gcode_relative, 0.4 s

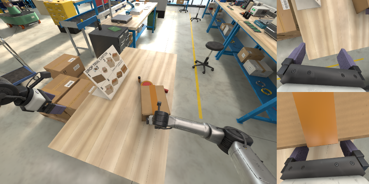R 494 -185 59, 35 -7 -93, -19 -98 0, 94. L 562 298 321, 27 -32 -91, -77 -64 0, 94. Base. Head -12 50. Camera 235 -16 705, 63 -13 -77, -21 -98 0

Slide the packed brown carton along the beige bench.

T1 G91 G1 X50.2 Y-9.8 Z-1.5 A-0.4 B-3.7 C0.2 S93.7
